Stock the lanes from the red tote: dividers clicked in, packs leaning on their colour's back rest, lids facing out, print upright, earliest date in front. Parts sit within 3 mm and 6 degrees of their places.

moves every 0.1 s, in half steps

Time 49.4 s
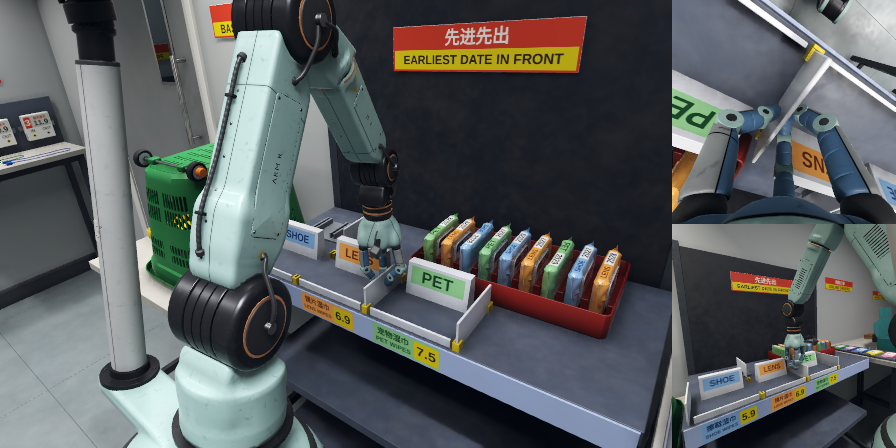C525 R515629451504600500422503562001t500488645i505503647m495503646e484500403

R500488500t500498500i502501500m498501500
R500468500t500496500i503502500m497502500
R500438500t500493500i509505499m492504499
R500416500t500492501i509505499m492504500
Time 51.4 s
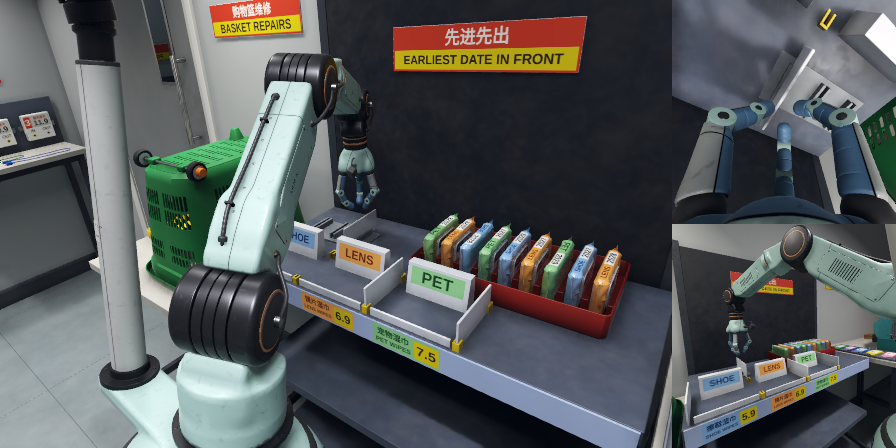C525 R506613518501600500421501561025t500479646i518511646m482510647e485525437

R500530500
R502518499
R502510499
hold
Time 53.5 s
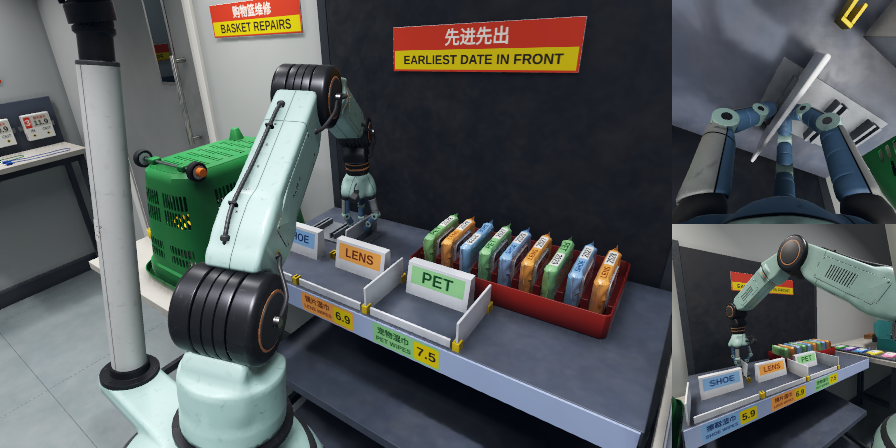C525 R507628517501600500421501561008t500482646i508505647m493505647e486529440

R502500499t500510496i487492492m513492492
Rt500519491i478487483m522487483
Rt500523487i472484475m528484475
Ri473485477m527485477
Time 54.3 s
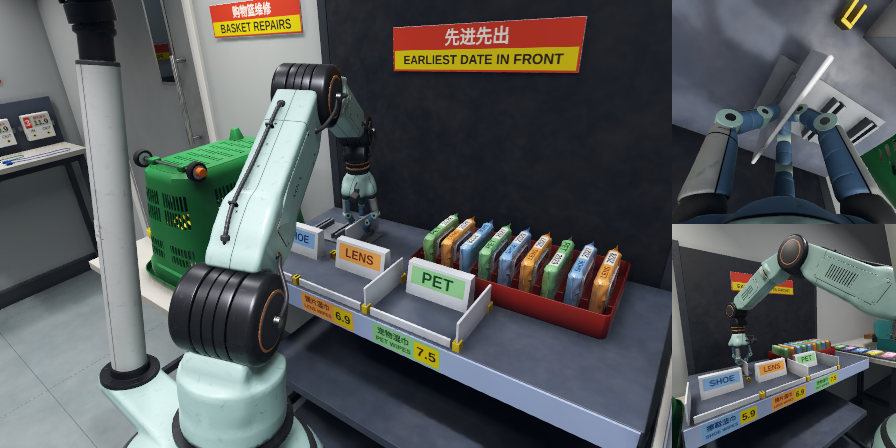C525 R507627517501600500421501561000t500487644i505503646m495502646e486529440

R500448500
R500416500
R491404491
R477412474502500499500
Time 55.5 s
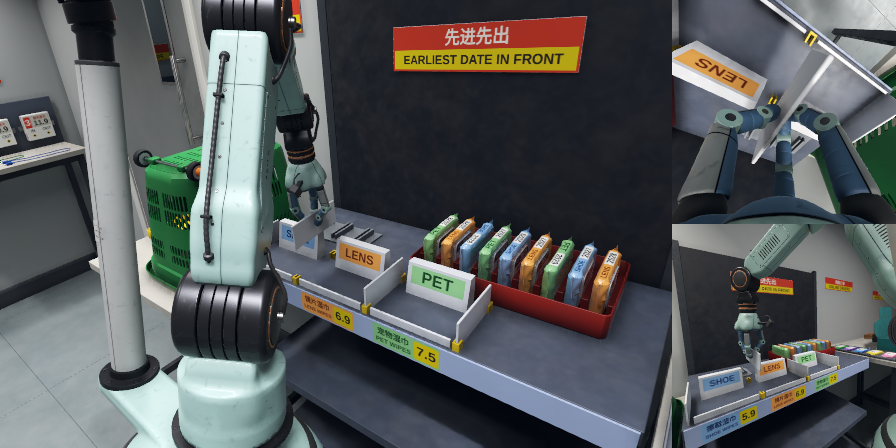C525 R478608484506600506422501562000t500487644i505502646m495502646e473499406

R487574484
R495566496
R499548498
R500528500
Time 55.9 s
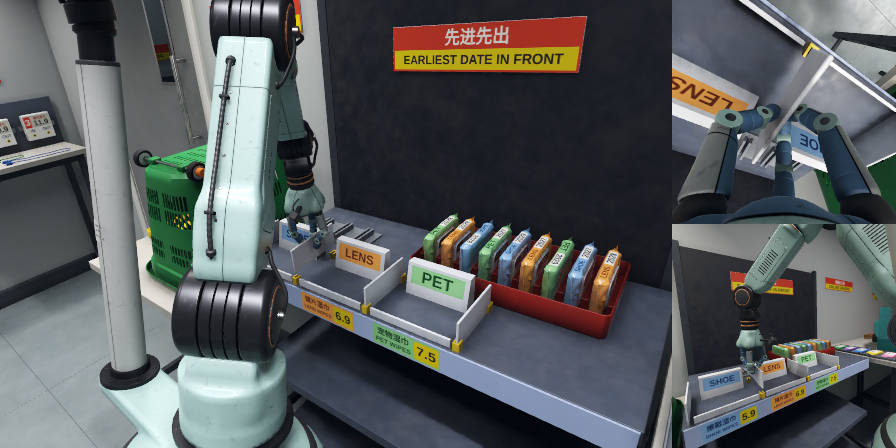C525 R476621482506600505422502562000t500487644i505502646m495502646e473502412

R501514502
R501506502
R500502500
hold
hold
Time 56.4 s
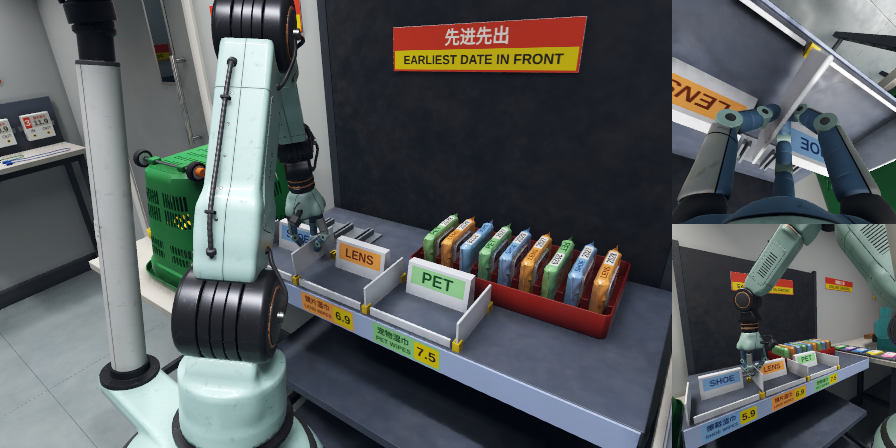C525 R477623483506600505422501562000t500487644i505502646m495502646e473503413

R500500500
hold
R501502502
R500504504
R498506505
R499510503
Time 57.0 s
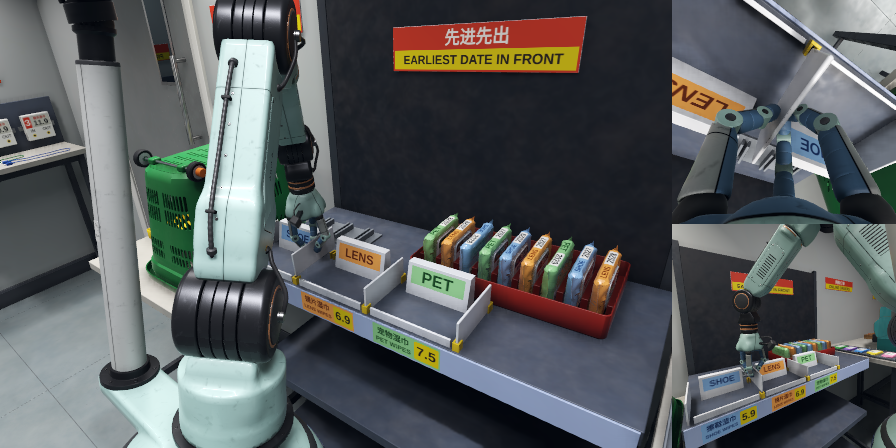C525 R476624483506600505422502562000t500487644i505502646m495502646e473503415

R499510498
R498506496
R496504497498500501500
R499506498496500502500
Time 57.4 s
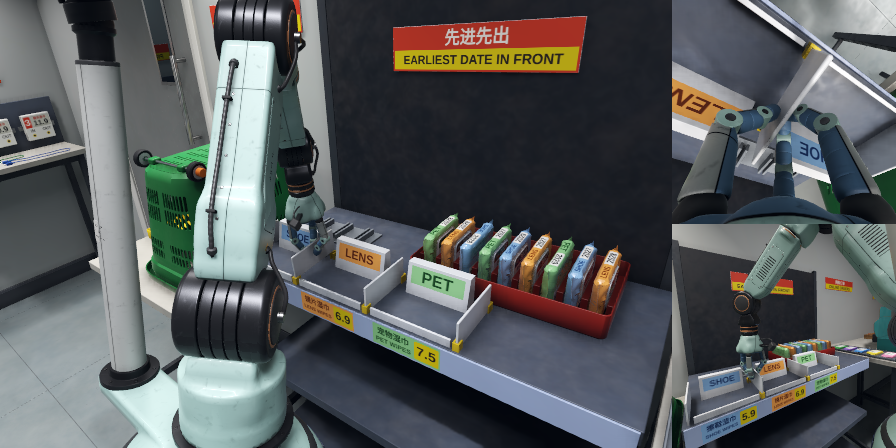C525 R476625483505600504422502562000t500487644i505502646m495502646e473504415

R501508502496500505500
R502510504496500505500
R502514504495500503500
R503516501496500502500
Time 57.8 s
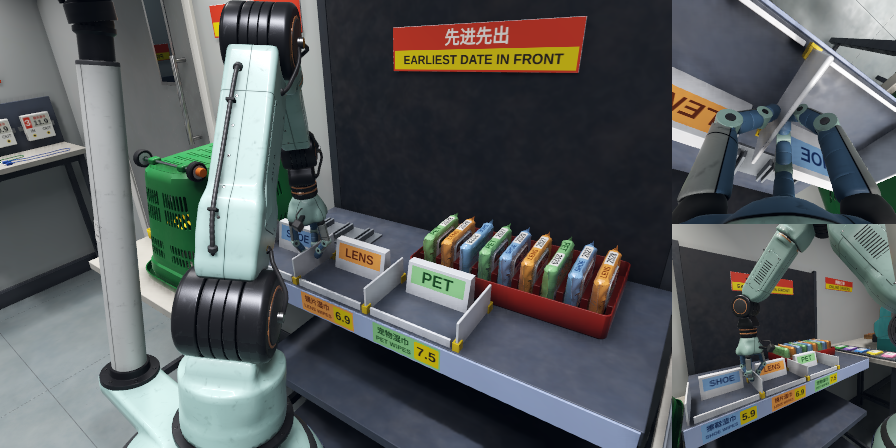C525 R476628483503600501421502562000t500487644i505502645m495502646e474506418

R503518501
R501518502498500501500
R500518500
R500524500
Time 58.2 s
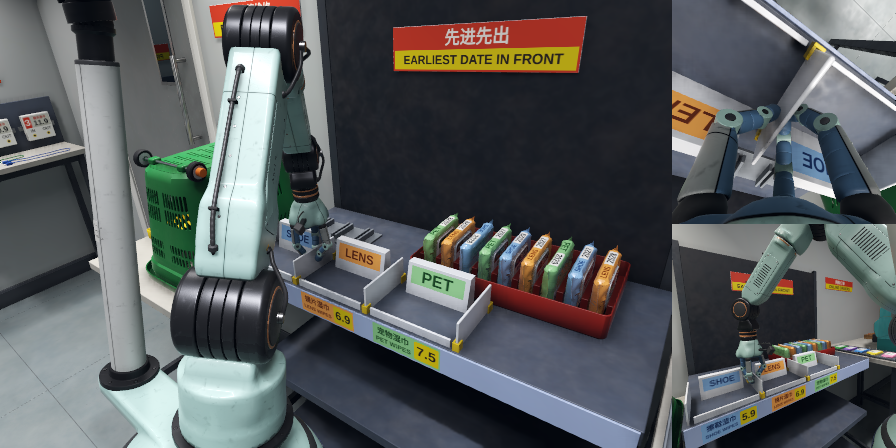C525 R477630484502600500422502562000t500488644i505503645m495503645e474507420

R500524500
R500524500
R500518500
R500506500
R500500500
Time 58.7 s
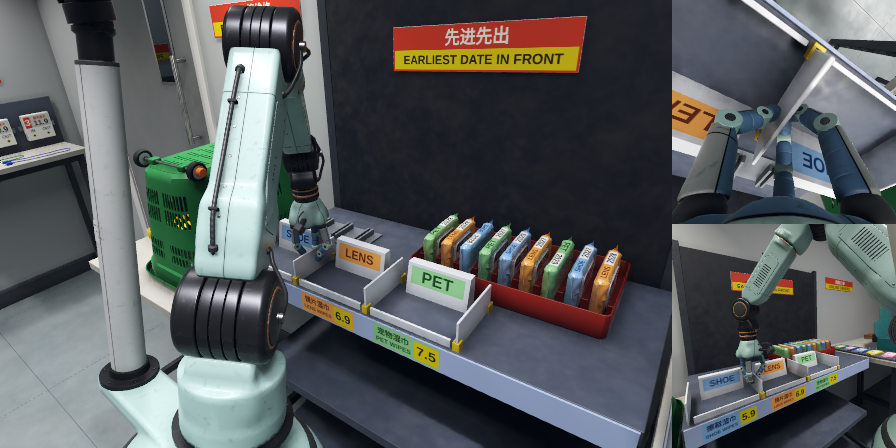C525 R477630484502600500422502562000t500488644i505503645m495503645e474507420

R500496500
R500496500
R500496500
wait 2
R500498500t500510495i486492490m515492490
Rt500501500i499500500m501500500
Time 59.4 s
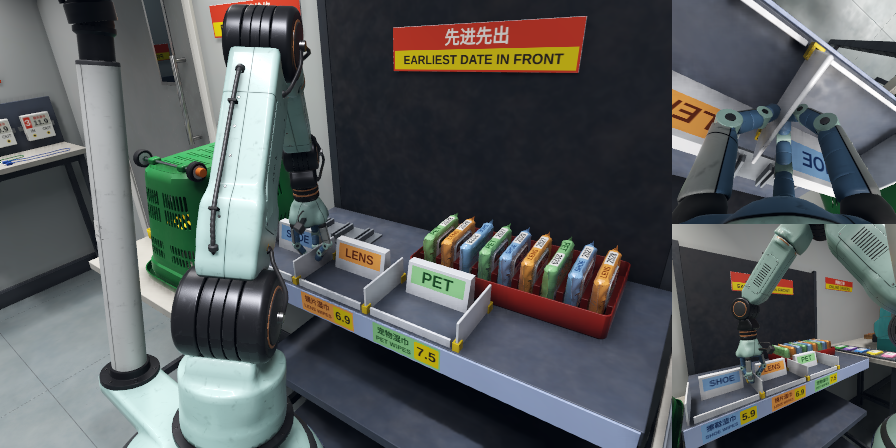C525 R477629484502600500422502562000t500487645i505502646m495502646e474507420

R500484500t500498500i502501500m498501500
R500462500t500496500i503502500m497502500
R499426498t500494499i508504499m491505499
R501400497t500492501i508505500
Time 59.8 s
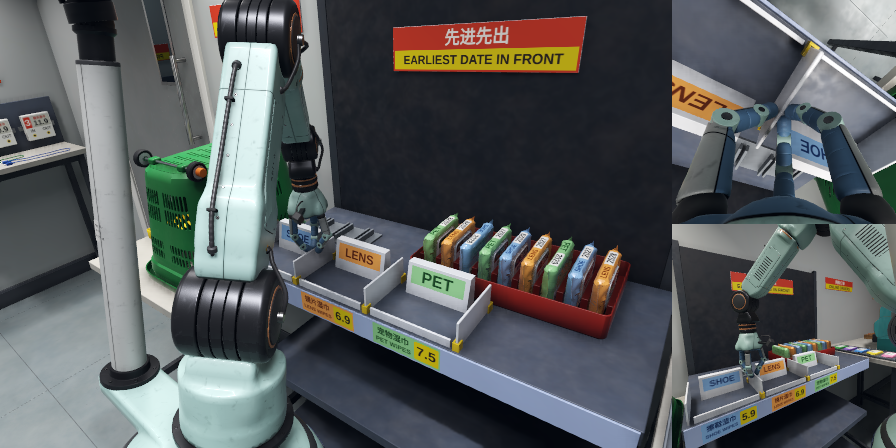C525 R477621484502600500422502562009t500483645i509505646m492505646e474504415

R507402496500504500500t500496501m492504500
R518420495500512500500t500495502i509505501m491505501
R539452488500530500500t500493501i511506501m489506501
R565478480500546500500
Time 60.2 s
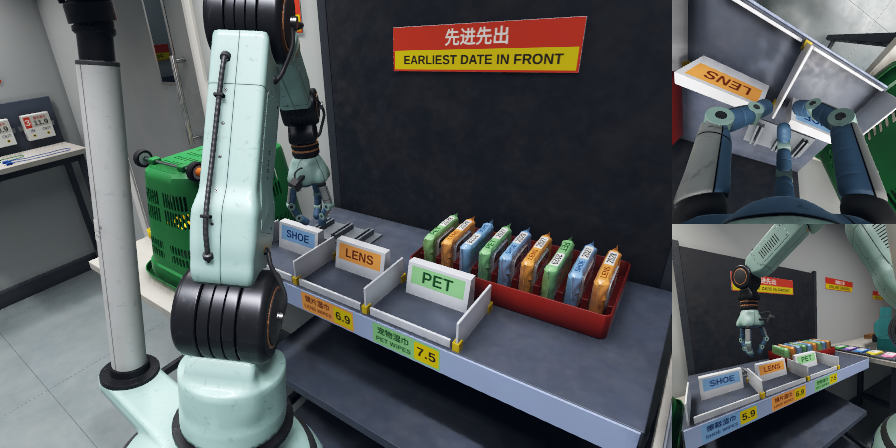C525 R481604482502600500429501570030t500476647i519511646m481511646e474499405

R588494472498560501500
R599500468498570501500
R603500468500574500500
R605500467502574499500
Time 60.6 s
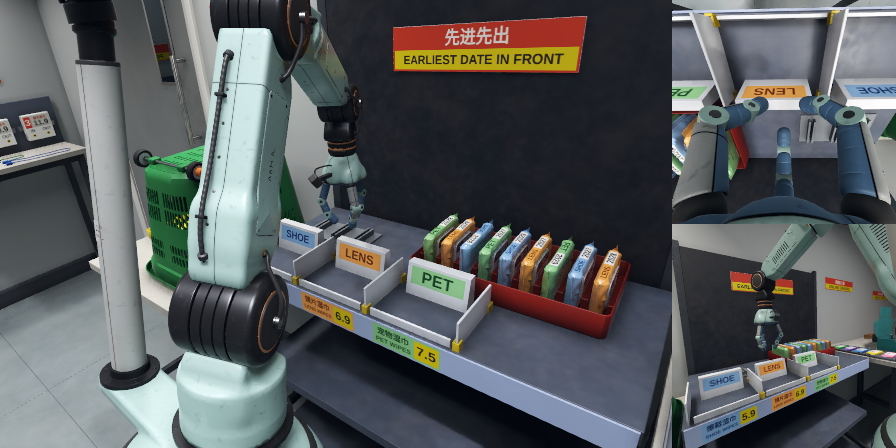C525 R502603475501600499472501596041t500471647i525514647m475514647e478499402

R605500467502574499500
R605500467499574498500
R603500468499574498500
R605502467499574498500
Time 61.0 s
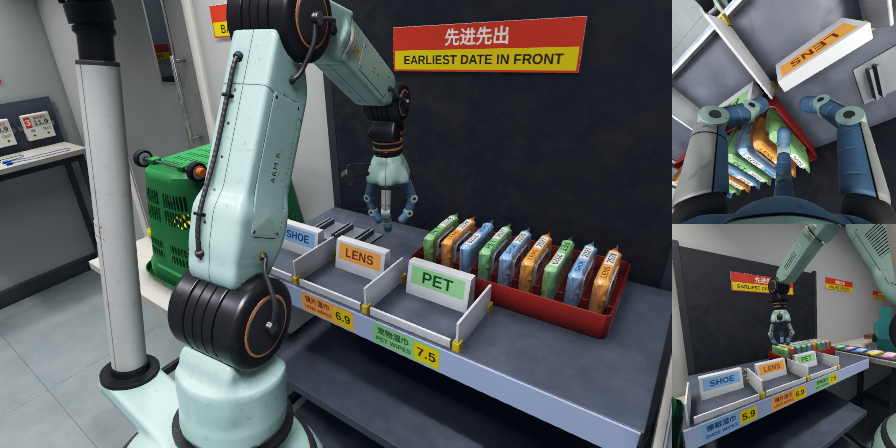C525 R525603468501600500528500596042t500471647i525514647m475514647e484500402

R605500467500574500500
R605500467500574500500
R603500468501572497500
R605500467501574497500
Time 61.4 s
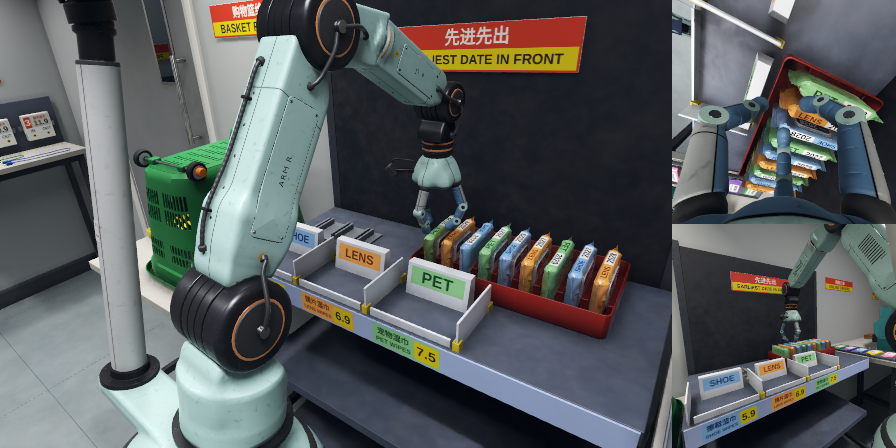C525 R548603460500600500575500566042t500471647i525514647m475514647e493503404

R603500468499574498500
R603500468499574498500
R605500467499574498500
R605500467499574498500
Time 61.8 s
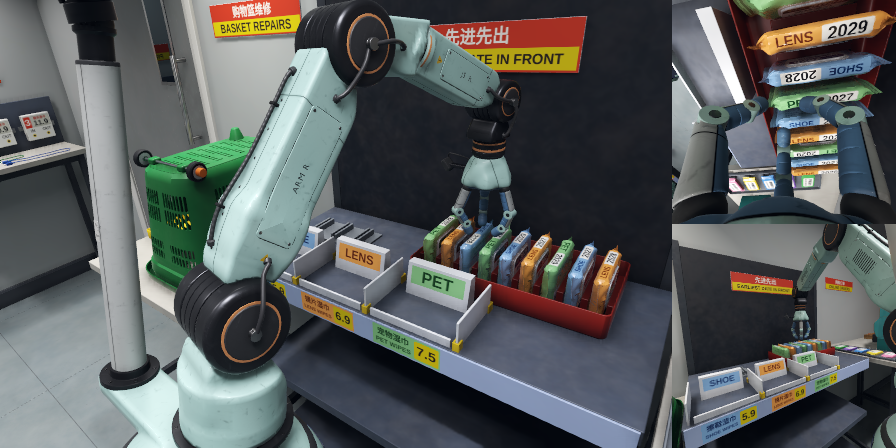C525 R571603453500600500599500516042t500471647i525514647m475514647e504510405

R603502468501572497500
R603502468501572497500
R599500468499570498500
R589502471500564500500
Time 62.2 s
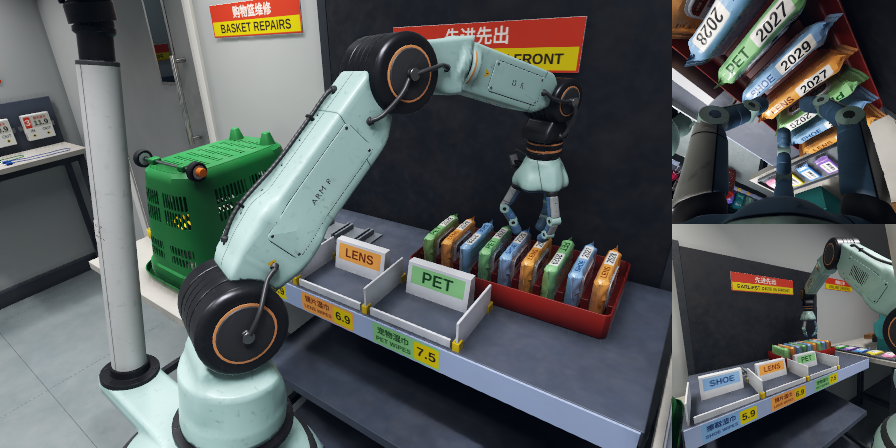C525 R593603446500600499593500462042t500471647i525514647m475514647e518520406

R568510479501548497500
R543518488501532497500
R522518495499516498500
R508516498
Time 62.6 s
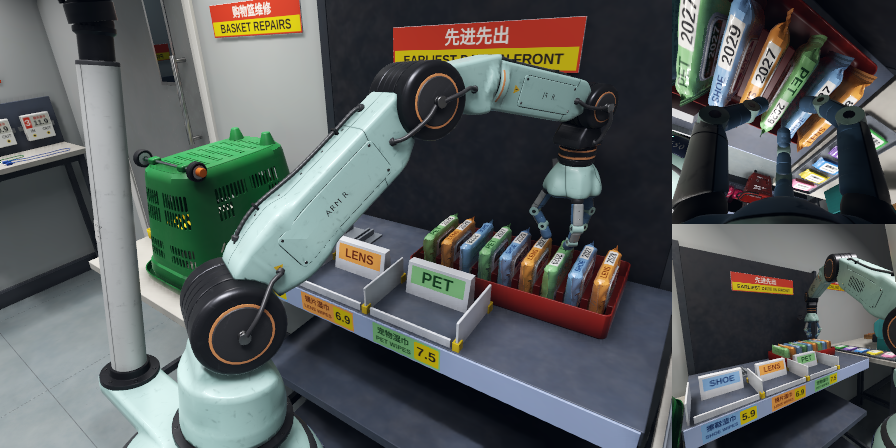C525 R604606442501600500579499439042t500471647i525514647m475514647e526528405

R500510500500500500500
R498506501
hold
hold
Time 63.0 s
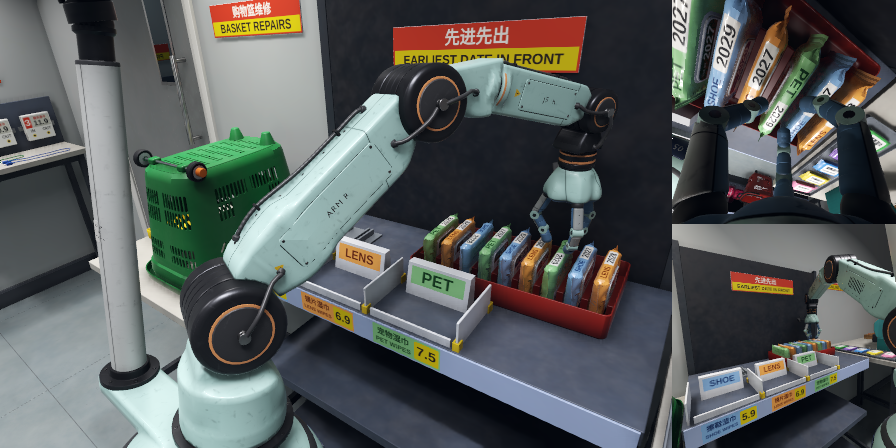C525 R604607442501600500579499439042t500471647i525514647m475514647e526529406

hold
R504512498
R508524498
R506536499500502500500
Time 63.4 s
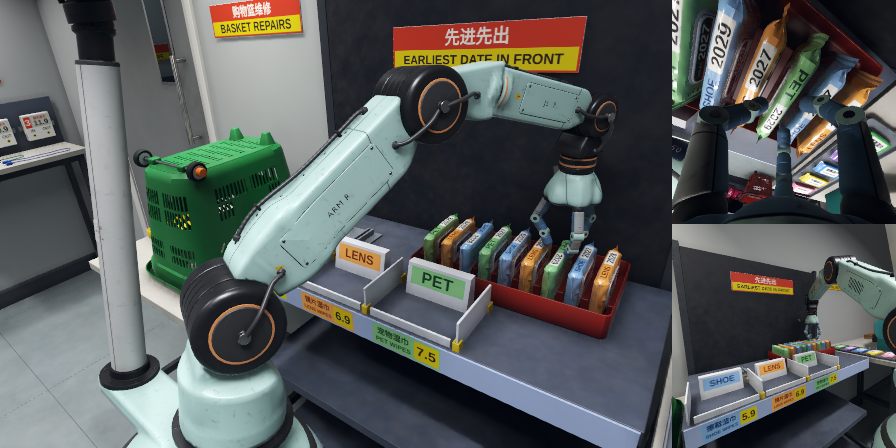C525 R605610442501600500579499439042t500471647i525514647m475514647e527530406

R503542501
R500544500
R500540500
R500528500
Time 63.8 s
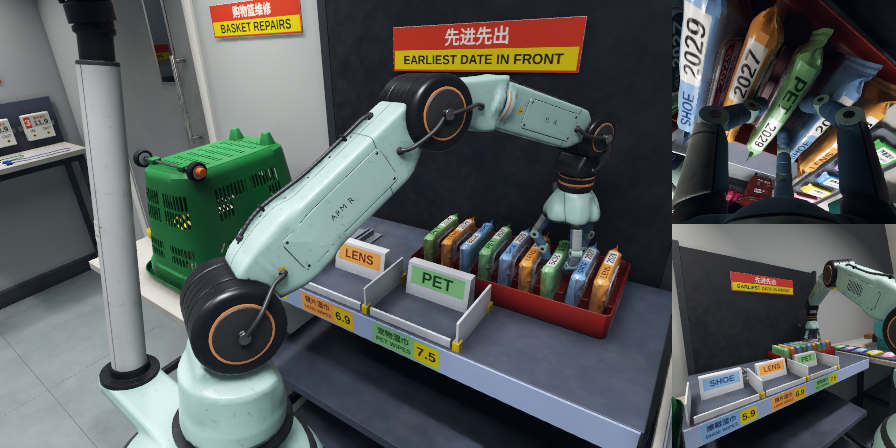C525 R605618442501600500579499438042t500471647i525514647m475514647e528532407

R500516500t500504500i496498500m504498500
R500510500t500507498i491495497m509495497
Rt500504500i497498500m503498500
R500502500t500507497i490495496m509495496
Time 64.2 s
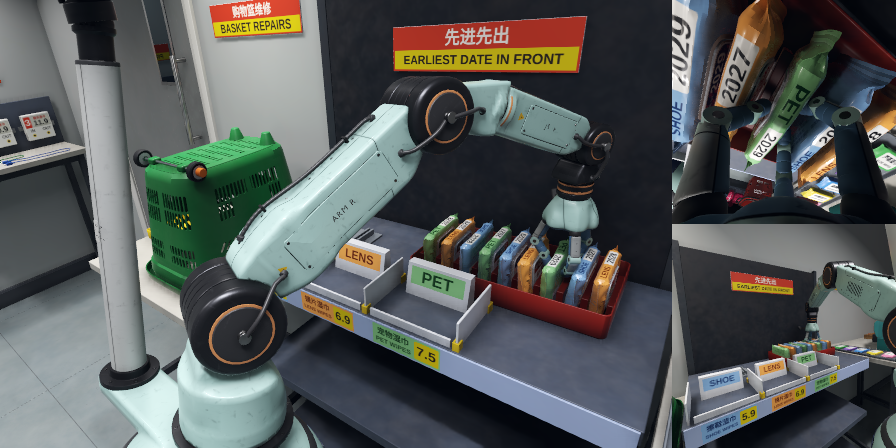C525 R605621442501600500579499438031t500476646i520511646m480511646e529533407

Rt500511496i486492494m513492494
Rm514492493
Rt500507498i493495497m507495497
Rt500503500i499498500m502499500
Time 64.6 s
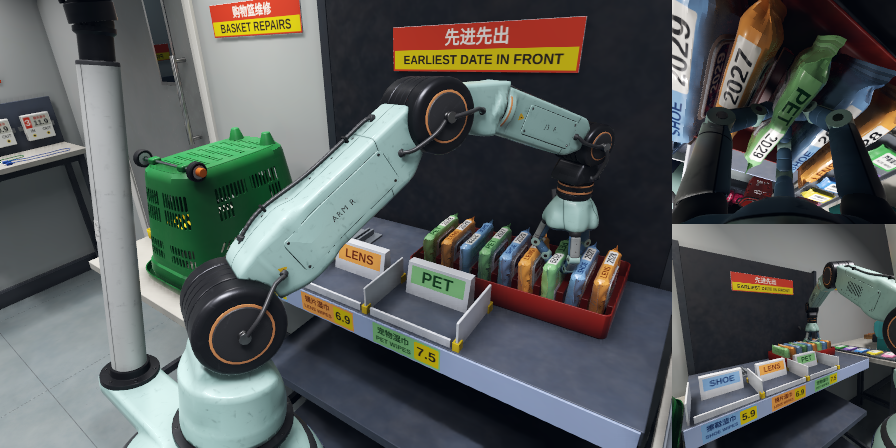C525 R605622442501600500579499438015t500481644i511508643m488508642e529533407

R500496500t500501501i502500502m498501502
R500482500t500501501i503501502m497501502
R500464500
R500432500
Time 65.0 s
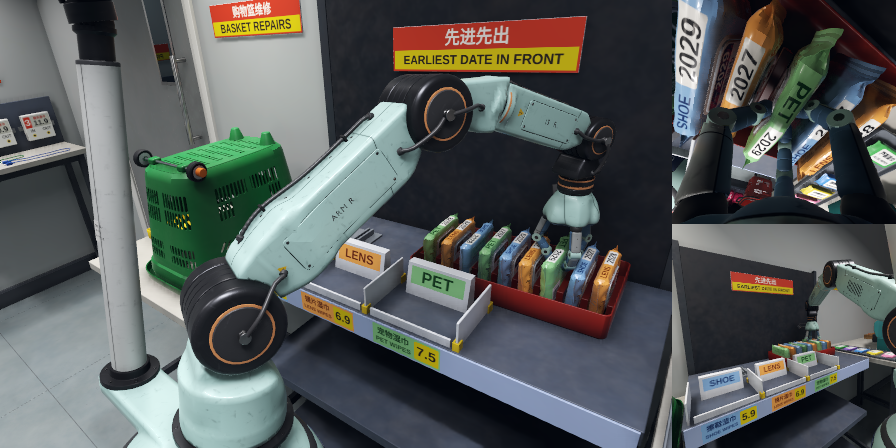C525 R605618442501600500579499438023t500478647i515510646m485510645e528532407

R500404500t500502499i501499500
R499392498m499499500
R495398498500496500500i501499500
R478416498500486500500m499499501
